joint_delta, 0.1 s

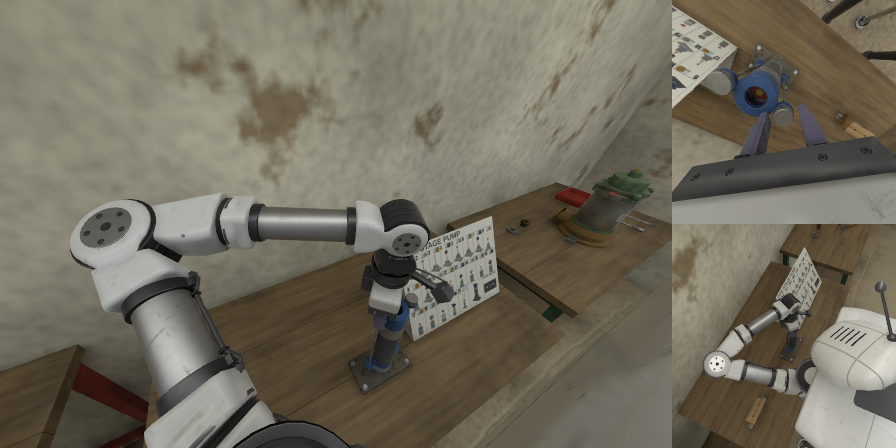R joints -23 108 73 138 65 88 18, 431 -232 311, 0 0 -100, -71 71 0, 39. Torso joints 671. Base. Camera 247 -38 736, 71 -35 -61, -44 -90 0

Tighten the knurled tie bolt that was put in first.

R498506502499495494214500 B500500500
